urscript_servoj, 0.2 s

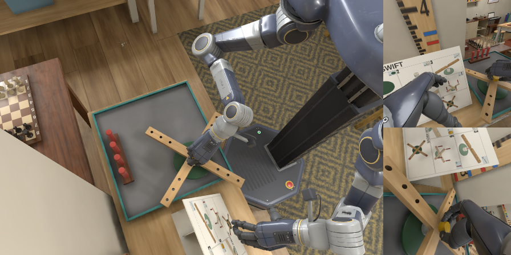R joints 29 53 -93 109 12 -83 32, 478 -39 96, 26 -33 -91, 79 61 1, 20, tips 15 27 124, 24 60 125, 6 63 125, -10 43 56, -22 42 51. L joints 73 30 -49 125 57 -98 22, 419 221 209, 0 -47 -88, -100 0 0, 96, tips 15 12 123, 21 -106 124, 4 -106 125, -13 -107 122, -28 -104 102. Torso joints 592. Base. Camera 634 192 985, -19 -34 -92, -91 40 4
servoj([0.5061, 0.9283, -1.6263, 1.9094, 0.2097, -1.4400, 0.5572]) # right
rq_move(203) # right
set_thumb([0.015, 0.027, 0.124]) # right
set_index([0.024, 0.060, 0.125]) # right
set_middle([0.006, 0.063, 0.125]) # right
set_ring([-0.010, 0.043, 0.056]) # right
set_little([-0.022, 0.042, 0.051]) # right
servoj([1.2660, 0.5242, -0.8482, 2.1891, 1.0010, -1.7109, 0.3829]) # left
rq_move(0) # left
set_thumb([0.015, 0.012, 0.123]) # left
set_index([0.021, -0.106, 0.124]) # left
set_middle([0.004, -0.106, 0.125]) # left
set_ring([-0.013, -0.107, 0.122]) # left
set_little([-0.028, -0.104, 0.102]) # left
set_torso([0.592])
set_base([0.000, 0.000, 0.0000])

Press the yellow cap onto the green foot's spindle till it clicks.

servoj([0.5069, 0.9276, -1.6272, 1.9066, 0.2092, -1.4368, 0.5567]) # right
rq_move(243) # right
set_thumb([0.017, 0.050, 0.116]) # right
set_index([0.022, 0.049, 0.121]) # right
set_middle([0.005, 0.052, 0.120]) # right
set_little([-0.021, 0.041, 0.051]) # right
set_base([0.000, 0.000, -0.0001])
